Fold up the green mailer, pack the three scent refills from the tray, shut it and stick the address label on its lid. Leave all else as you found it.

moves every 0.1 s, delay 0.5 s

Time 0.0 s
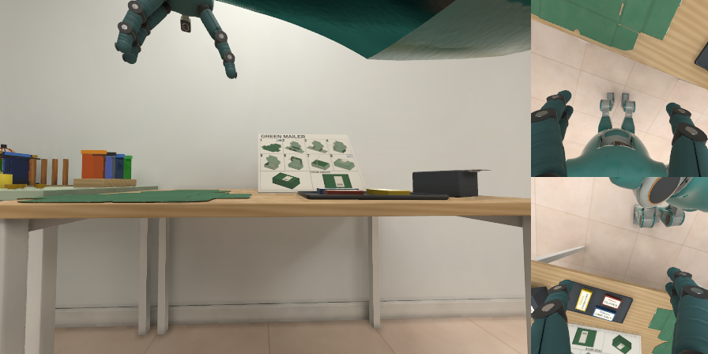C498 R560444309500600499405500468126t500425646i512574647m488574647e611423271 L469454324500600499595500532126t500575645i512426647m488426647e416423280 E481498

hold
R500498500 L500498500
R500494499e498490491 L500493499e500499503
R501488499e497481486 L500487499e501496504
R501482499501500500500e497476487 L500482499e502491503
R500478499e496474489 L501479499e503487502
R500474500e494471489 L501474500501500500500e505484501
R500475500e494472491 L500475500e505483500
R500479500e496476493 L500479500e504483500
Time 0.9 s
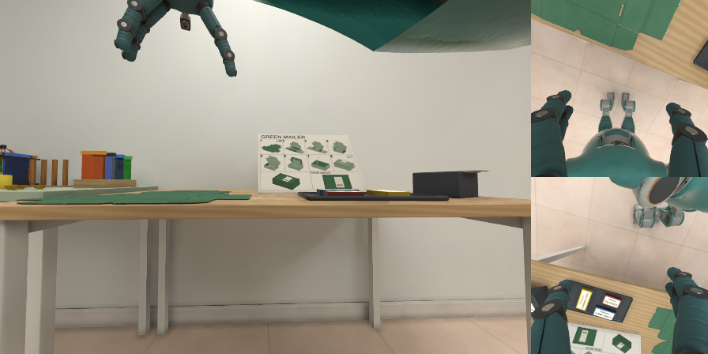C498 R560444309501600499405500468126t500425646i512574647m488574647e611423270 L469453324500600499595500531126t500575645i512426647m488426647e416425280 E481498

R500481500e497477494 L500480500e504483499
R500480500e497477494 L500480500e503482498
R500480500e497477494 L500480500e503481498
R500480500e497477494 L500480500e503480497
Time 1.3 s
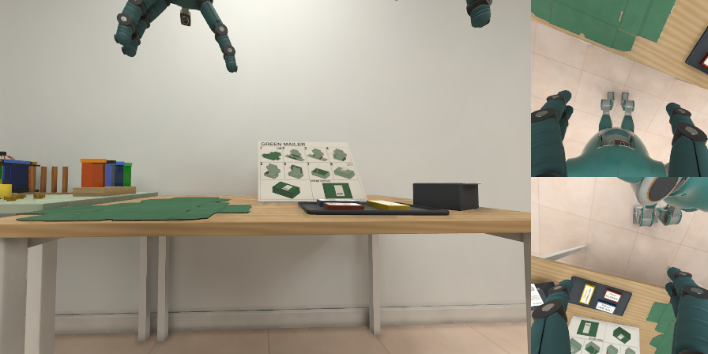C498 R560442309500600500405500468126t500425646i512574647m488574647e609420264 L470451324500600500595500531126t500575645i512426647m488426647e418428281 E481498

R500479500e497477495 L500479500e503479497
R500479500e498478496 L500479500e503479497
R500481500e499479496 L500481500e503480497
R500481500e500479496 L500481500e503481497
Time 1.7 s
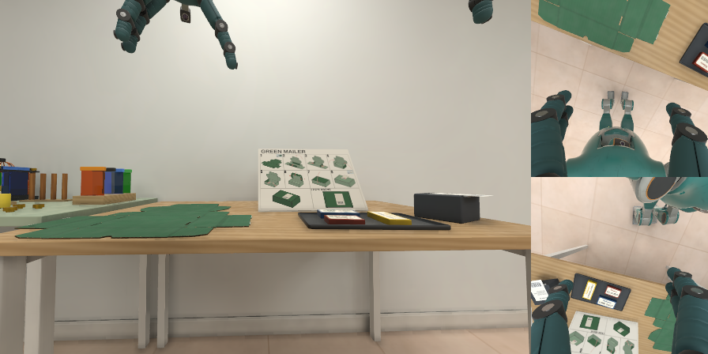C498 R560441308500600500405500468126t500425646i512574647m488574647e607418261 L470451323500600500595500531126t500575645i512426647m488426647e419428280 E481498

R500480500e499478497 L500480500e503480497
R500480500501500500500e500478497 L500480500e503479497
R500480500e500477496 L500480500e503479497
R500480500e499476496 L500480500e503479497
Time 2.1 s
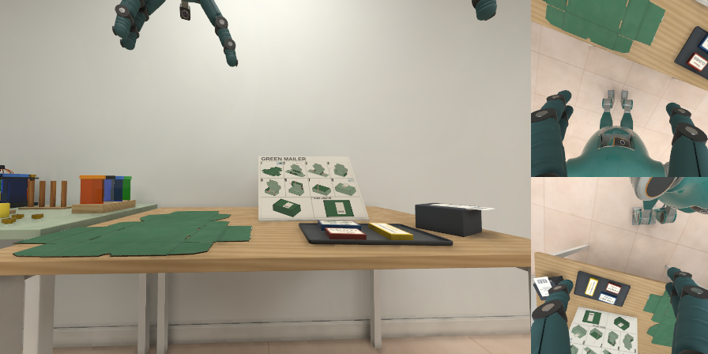C498 R560441307500600500405500468126t500425646i512574647m488574647e606416258 L470450322500600500595500531126t500575645i512426647m488426647e421428278 E481498

R500481501e499475497 L500482500e503480497
R500486502499500500500e500476497 L500487501e501482497
R499492502e500481499 L499492502499500500500e501488498
R499498502 L499499502
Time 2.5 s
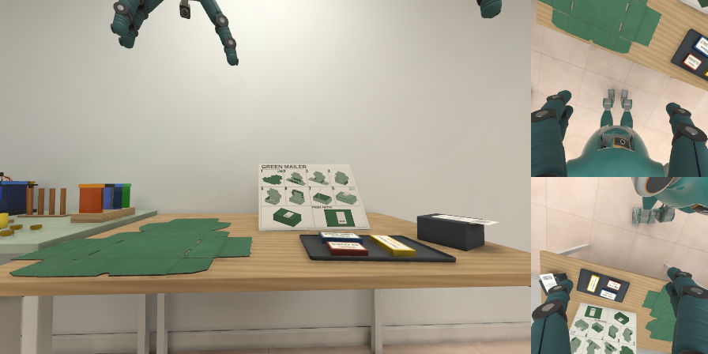C498 R561441306500600501405501468126t500425646i512574647m488574647e606416255 L470450321500600500595500531126t500575645i512426647m488426647e422428276 E481498

hold
R500500500500500500500 L500500500
hold
hold
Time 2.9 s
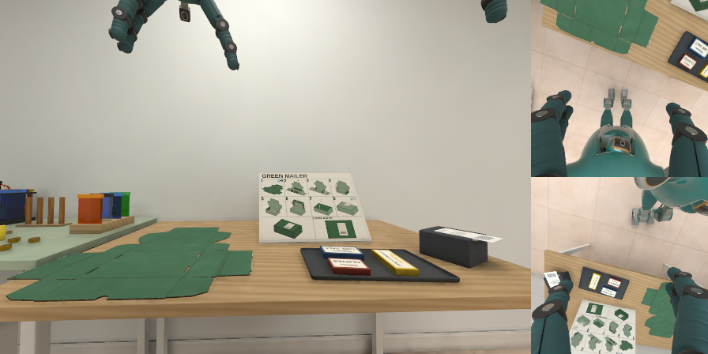C498 R561444305500600500405500468126t500425646i512574647m488574647e606415253 L471454320500600500595500531126t500575645i512426647m488426647e424430273 E481498

hold
B501502499
B503506497
B506510494
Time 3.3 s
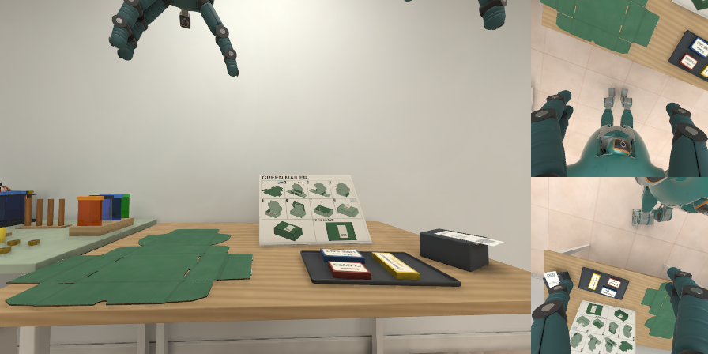C498 R561446306500600499405500468126t500425646i512574647m488574647e606414253 L471455321500600499595500531126t500575645i512426647m488426647e424430273 E481498

B508514491
B510518489
B513522487
B515525484
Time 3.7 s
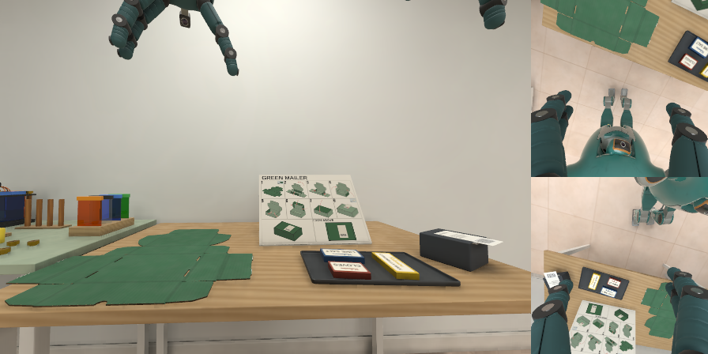C498 R561446306500600500405500468126t500425646i512574647m488574647e606414253 L471455320500600499595500531126t500575645i512426647m488426647e424430273 E481498

B516528482
B518531481
B520533480
B521535479
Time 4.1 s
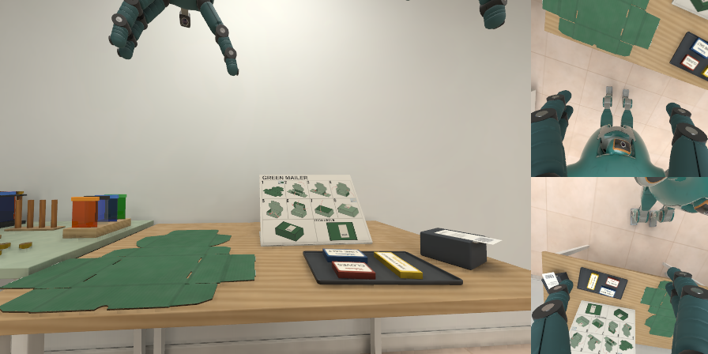C498 R561446305500600500405500468126t500425646i512574647m488574647e607414253 L471455320500600499595500531126t500575645i512426647m488426647e425430272 E481498

B521536478
B521537477
B522537477
B522537477
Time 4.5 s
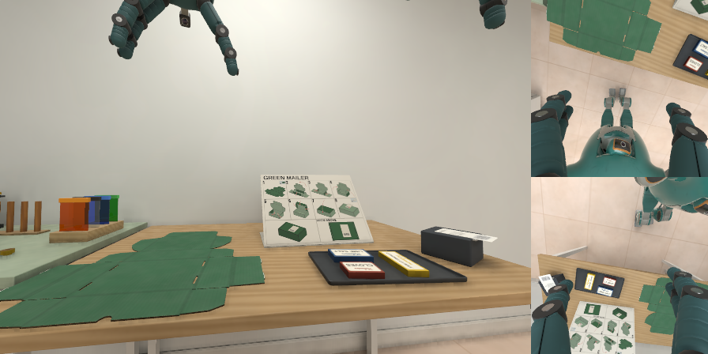C498 R561445305500600500405500468126t500425646i512574647m488574647e607414253 L471455320500600499595500531126t500575645i512426647m488426647e425430272 E481498

B521536478
B521535478
B520534479
B518532480
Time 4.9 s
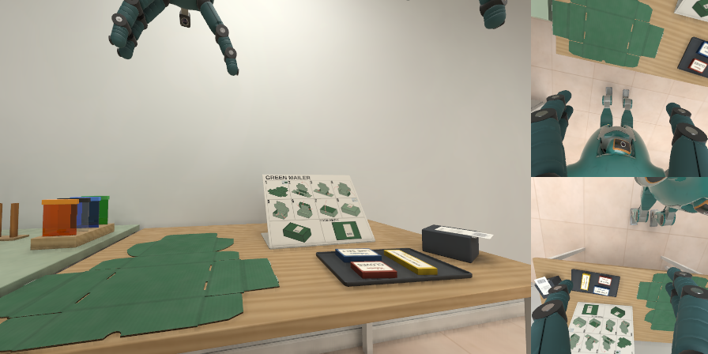C498 R561445305500600500405500468126t500425646i512574647m488574647e608414253 L471455320500600499595500531126t500575645i512426647m488426647e426430272 E481498

B517529482
B515526484
B513523486
B511519488
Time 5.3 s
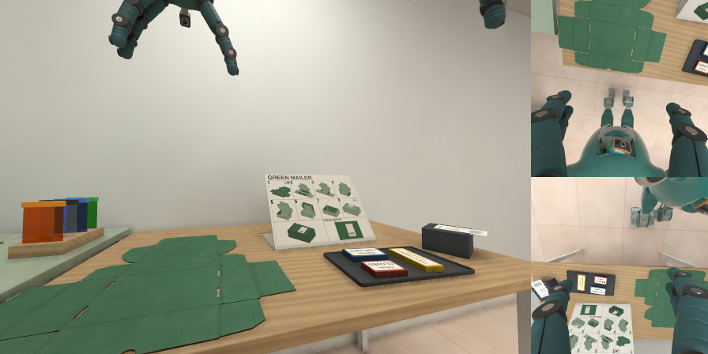C498 R561445305500600500405500468126t500425646i512574647m488574647e608414253 L471455320500600499595500531126t500575645i512426647m488426647e426430272 E481498

B509515491
B507511493
R502500500 B504507496
hold
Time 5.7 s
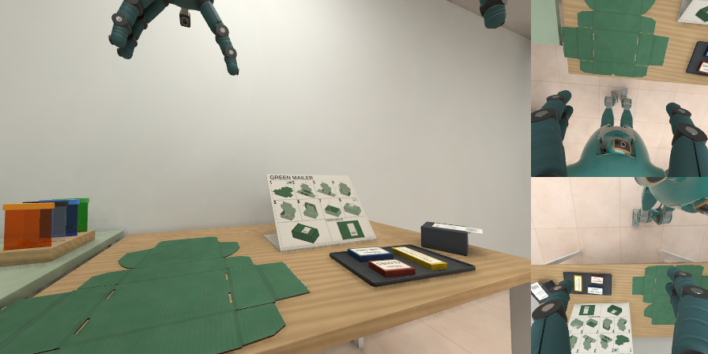C498 R561445305500600500405500468126t500425646i512574647m488574647e607414253 L471455320500600499595500531126t500575645i512426647m488426647e425430272 E481498

hold
hold
hold
hold
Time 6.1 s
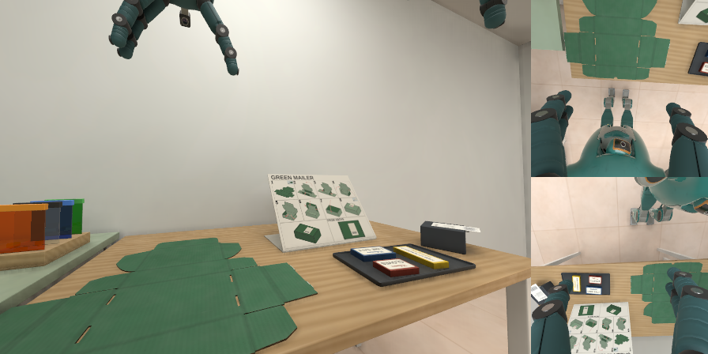C498 R561445305501600500405500468126t500425646i512574647m488574647e606414253 L471455320500600499595500531126t500575645i512426647m488426647e425430273 E481498

hold
L500500500
hold
hold
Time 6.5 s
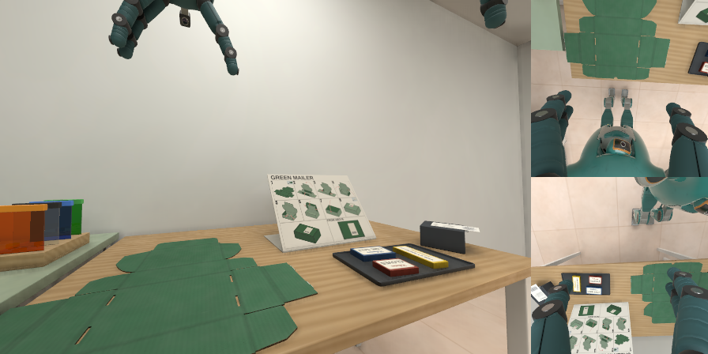C498 R561445305500600500405500468126t500425646i512574647m488574647e606414253 L471455320500600499595500531126t500575645i512426647m488426647e424430273 E481498

E507505
E529519
E559539
E584555
E590560
E574549
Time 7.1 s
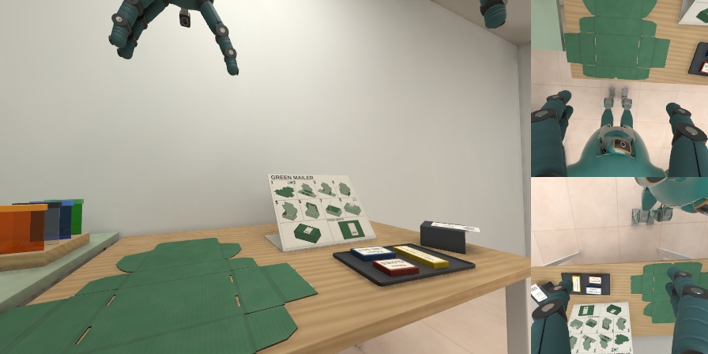C498 R561445305500600500405500468126t500425646i512574647m488574647e606414253 L471455320500600499595500531126t500575645i512426647m488426647e424430273 E481498

hold
hold
hold
hold
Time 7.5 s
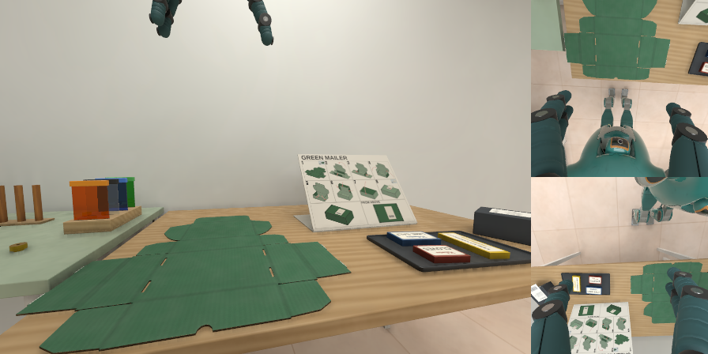C505 R574443291500600500401500487126t500425646i512574647m488574647e608412231 L488453324500600499599500512126t500575645i512426647m488426647e433428286 E492506

hold
hold
hold
R499512511504500513500t500506500i500494500m500494500e529520509 L509513487487499491500t500493500i500507500m500507500e488504504
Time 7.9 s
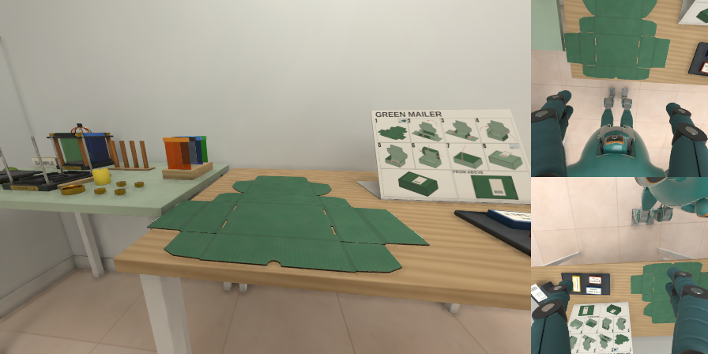C515 R587440270500600500401500512126t500425646i512574647m488574647e604409203 L512450323500600499599500487126t500575645i512426647m488426647e449425300 E506515

R497525523507501526500t500512500i500488500m500488500e550539514 L517525474474497481500t500488500i500512500m500512500e476514510
R493528529507501531500t500511500i500489500m500489500e548545515 L520523470469495478500t500489500i500511500m500511500e473527516
R487524530507502531500t500509499i500490499m500490499e540546516 L517514469468494479500t500491500i500511500m500511500e475535517
R481519530506502530500t500507500i500490500m500490500e535546518 L514502470467492480500t500493500i500511500m500511500
R477516531505502531500t500506500i500489500m500489500 L512493474466490481500t500494500i500511500m500511500e476540514
R474512533503503531500t500506500i500488500m500488500 L511485480466489482500t500494500i500511500m500511500
